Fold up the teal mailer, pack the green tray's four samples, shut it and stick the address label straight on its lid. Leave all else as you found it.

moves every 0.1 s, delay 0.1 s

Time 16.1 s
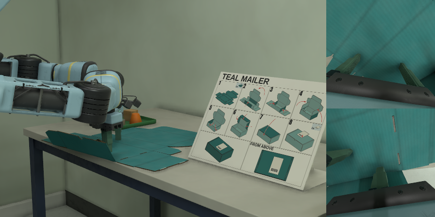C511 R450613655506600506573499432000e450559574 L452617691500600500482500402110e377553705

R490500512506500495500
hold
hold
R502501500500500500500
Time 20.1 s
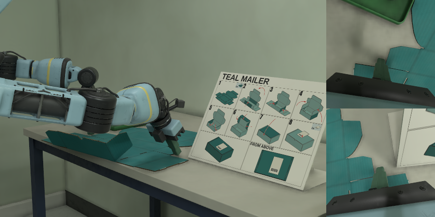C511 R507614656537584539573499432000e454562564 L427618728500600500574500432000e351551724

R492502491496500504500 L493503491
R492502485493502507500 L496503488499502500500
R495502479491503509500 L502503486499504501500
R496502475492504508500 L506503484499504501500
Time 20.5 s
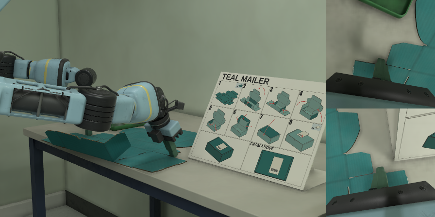C511 R504615651532589533572500431000e454561563 L426618726501600500573499432000e349551725

R496501472493505507500 L509503481499505500500
R496501472493505507500 L508503483499505500500
R495501475492504509500 L508503485499504500500
R496501479492504508500 L507503487499503499500
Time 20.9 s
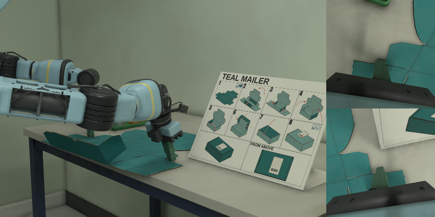C511 R502615640523595521568500426000e456560559 L429618719500600500568500427000e352552723

R497501484494503506500 L506503489499503499500
R498500491 L504503494
L502503496
hold
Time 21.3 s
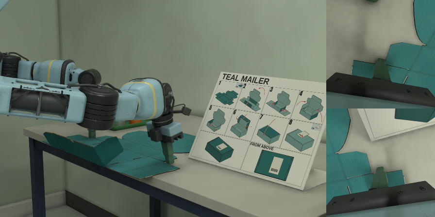C511 R501616634517598514565499424000e456559558 L430618716500600500566500425000e354552722

hold
hold
R501501500
R502501500
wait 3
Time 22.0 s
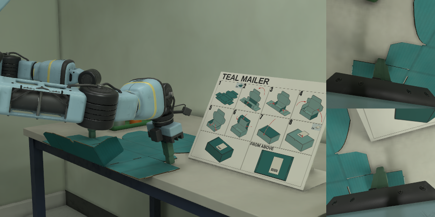C511 R501616634517598513565499424000e456559558 L430618716500600500566500425000e354552722

R505483502 L505484504
R506467506499501501500e501479510 L510467509498500498500e504484498
R488469514499506502500 L518464511493497491500
R466483522498512503500 L522477507486494483500
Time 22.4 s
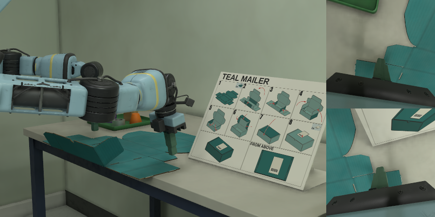C511 R503607636516598513564499423000e457555560 L434609718503600498566497425000e355549722

R456492526498514504500 L525485505482492479500
R454495527498514504500 L528486505482493478500
R453497525498514505500 L530486504482493478500
R453498523499513505540e492498521 L530487505482492478540
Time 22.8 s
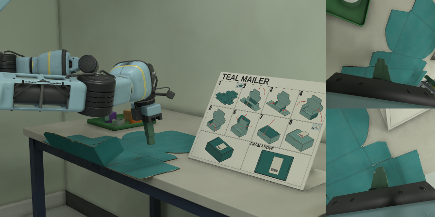C511 R484604647512599507547500412000e454553568 L445602720533591475566459438000e351552724

R452501521499513504540 L528492507482492478540
R451505519498514504540 L526498508482493478540
R451509515498514505540 L524506510482493478540e500528493
R451513511498514505540 L521511512483493479540
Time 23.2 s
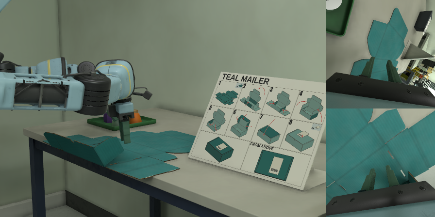C511 R463605655507600503528501404038e450554576 L457600723562566458553425461042e349561723

R452518504498514504540 L512509508489495487540
R456522499499512504540 L504504502496498495540
R473520497499508503536 L501499500500500499532
R492515498
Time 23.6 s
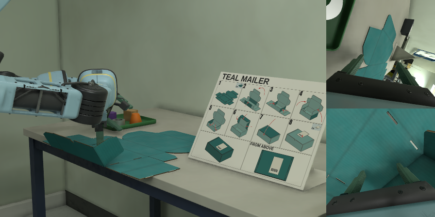C511 R443612657501600500510500400095e447560579 L461602726574549454542413474100e350569720

R500513500 L500501500500500500500
R500512500
R500510500
hold
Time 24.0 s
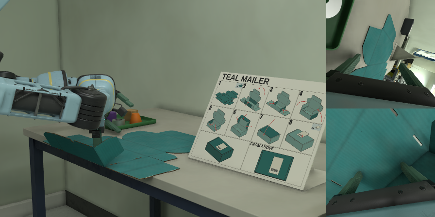C511 R443616657501600501508501400109e446564579 L461602725574549454542413474110e350569720

hold
hold
hold
L500501502
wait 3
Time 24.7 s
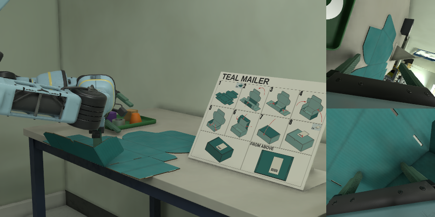C511 R443616657500600501508501400109e447564579 L461602726574550454542413474110e350569720

R500509500502500496500
R500509500505500492500e505503490
R500509500507500490500e506502489
R500509500507499491500e505503489 L502501499
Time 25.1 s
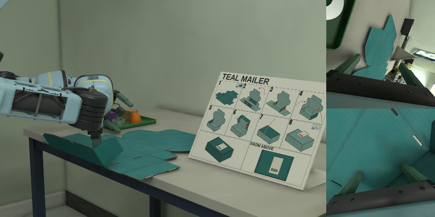C511 R443616657506600505508505400109e448564577 L461602726574550454542413474110e350569720

R500509500504499494500 L510501491
L518501481
L522500476
L521499476501500498500
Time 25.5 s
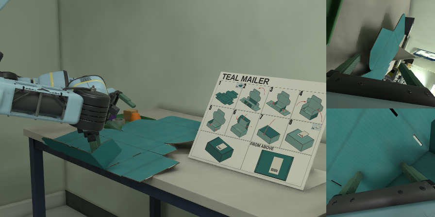C511 R443616657515598513509511401109e449564574 L465603721574550454542413474110e353570719

L513493479503504489500
R500509500499499501500 L503487483505510479480
R500509500496499504500 L497485486507513474500e489520497
R500509500492499508500 L496485486508513474500
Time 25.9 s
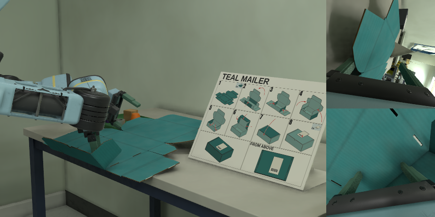C511 R443616657515598513509511401109e450564574 L469599712578540451526409468102e354574716

R500509500490499510500 L494487488509514475500
R499509500490499509500 L492487490510516476461
R499510499492499506500 L491490493512517478500
L491491494514517479460
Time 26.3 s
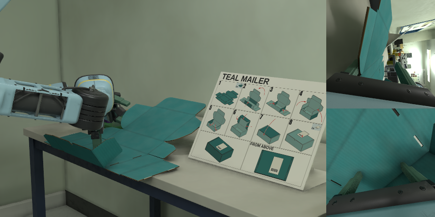C511 R443616657503600504508504400108e448563577 L466594708577519439485412454077e352581714

L490492495517516479462
L489491494518514479500
L488490492519512480500e499495503
L485490489520510480500e489499507
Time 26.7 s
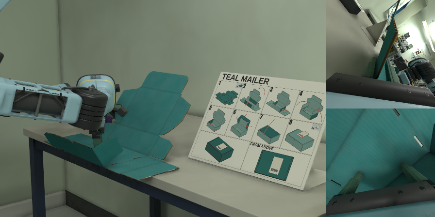C511 R443616657501600503508503400109e447563578 L462591705566512426449435444025e357580711

L480489485520508479500e476506510
L476490481520506479500
L474492479520503479500
L476494480519501479475
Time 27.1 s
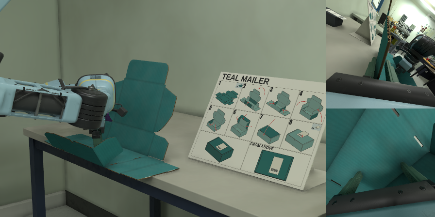C511 R443616657501600502508502400109e447563578 L453586699561516422427474437025e348582715

L485497487511500487500
L494499495504500495500
hold
hold
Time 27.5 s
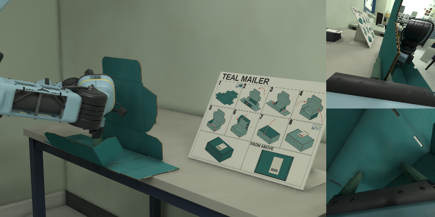C511 R443616657501600502508502400109e447563579 L446584693564517426424501435003e337586717

hold
L500505499
R500505498499499501460 L499509499
R507486496506498502460 L500512499
R517464494514497503460e520488466 L500515499
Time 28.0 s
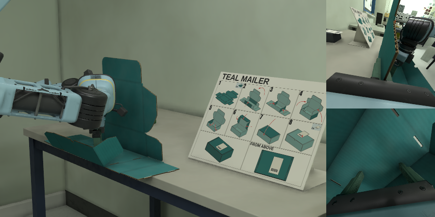C511 R443615656500600502509502400092e447563579 L446585693565517425424503435003e337587717

R526451488518496503460
R531454482519496503460
R539465477520496504460
R544476474520496504460
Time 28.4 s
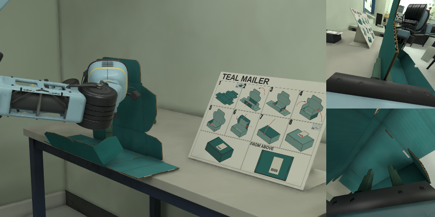C511 R454596650495596529513529405034e456559561 L446585693565516425424503435003e337587716

R549488471520496504473
R551499471519496504500
R552512472519496504500
R550521476519496504500
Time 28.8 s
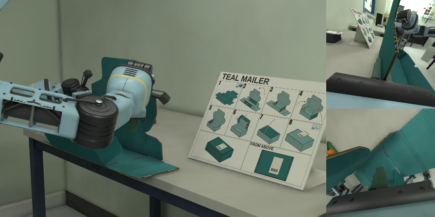C511 R475592638488583555516556419000e458564538 L446585693565516426424503435003e337587716

R548529483519496504500
R545531493516497503500
R539524510510498501500
R532513527
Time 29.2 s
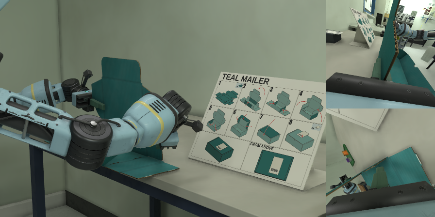C511 R495603631481565573516576437000e455574532 L446585693565517426424503435003e337587716

R511506534
R489505530e499498517
R475506514497500498500
R470506495495499495500
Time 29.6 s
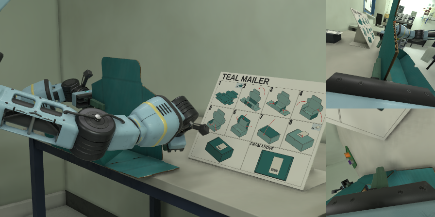C511 R497606644480565574517576438000e454573547 L446585693565516425424503435003e337587716

R469506487491497490500
R469503489485494484500
R470501496481492480500
R471500503480491478500 L501516499498500503500
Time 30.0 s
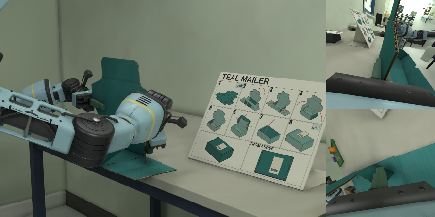C511 R483607639490579561534560427000e455574536 L446585693564516425424503435003e337587716

R473501510480491478500
R475501517479491478500e504478537
R479502523480491479500
R484501527481492481500
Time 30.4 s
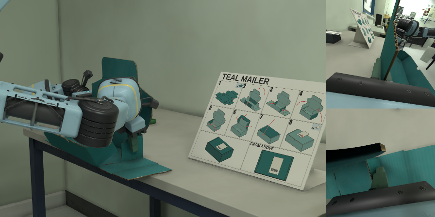C511 R472607643514593534558521421000e457566545 L446585693564515425424503435003e337587716

R491501532487495487500
R498500536
R502501528499499499500
R502500513
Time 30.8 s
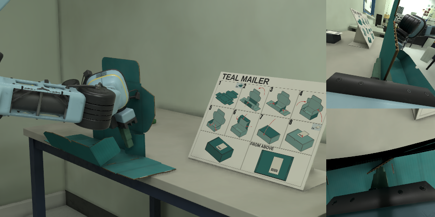C511 R469608656527594521564499423000e454561565 L446585693564515425424502435003e337587716

hold
R501500501
hold
hold
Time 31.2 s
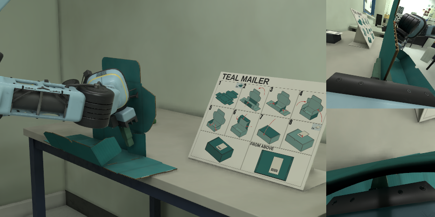C511 R469607657527594522564499423000e453560568 L446585693565515425424502435003e337587716

hold
hold
R502502502
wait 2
R483490488503501505500
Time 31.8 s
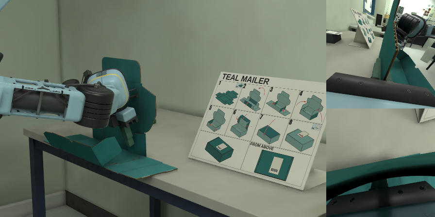C511 R469608658527594522564499423000e453560568 L446585693565515425424502435003e337587716

R468477474507502510500e513498464
R472464467508502512500
R485459466508502513500
R504466462508502514500
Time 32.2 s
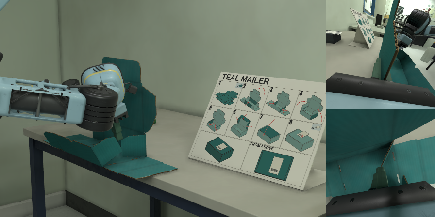C511 R460598648517594529562513423000e457559556 L446585693565515425424502435003e337587716

R520477455508502514500
R528492450508502513500
R529505449508502513500e495508440
R529514449508502513500
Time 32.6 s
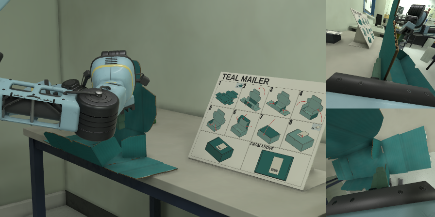C511 R465588630500591541555534424000e459560534 L446585693565515425424502435003e337587716

R528517450508502512500
R528520450508501512500
R528522452508502512500
R525530457508502512500
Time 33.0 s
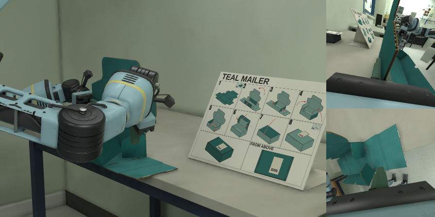C511 R477594607485584552546552428000e453565510 L446585693565515425424502435003e337587716

R521538463508502512500
R514545475507502511500
R504546490505501508500e493517499
R492542508502500505500e496516506
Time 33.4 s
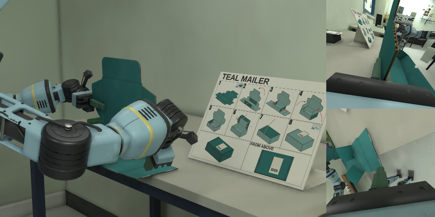C511 R486609592473574562533568434000e447571501 L446585693565515425424502435003e337587716

R484533521e498514509
R479518528
R481502525
R487482518
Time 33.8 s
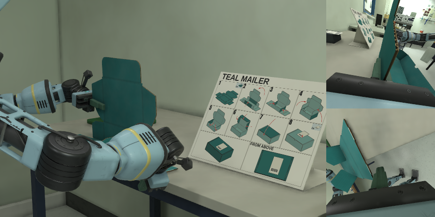C511 R480623598470571564530570436000e446577505 L446585693565515425424502435003e337587716

R491465513501500500522
R492456514
R493457513500501500540
R492464512498507502540
